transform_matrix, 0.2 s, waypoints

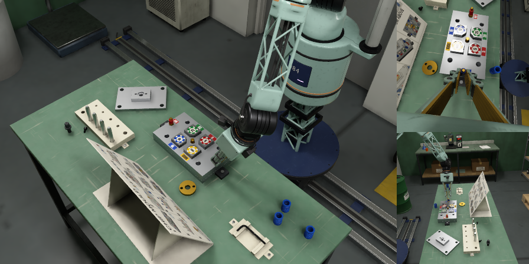R 760 138 76, 1 -41 -91, -100 -1 0, 15. Base. Camera 1390 741 1198, -44 -50 -75, -74 67 -1
matrix: 0.006 -1.000 0.005 0.760 -0.910 -0.008 -0.414 0.138 0.414 -0.002 -0.910 0.076; gripper: 0.015
base: 0.000 0.000 0.000

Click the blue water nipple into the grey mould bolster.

matrix: 0.007 -1.000 0.006 0.760 -0.911 -0.009 -0.412 0.138 0.412 -0.003 -0.911 0.070; gripper: 0.000
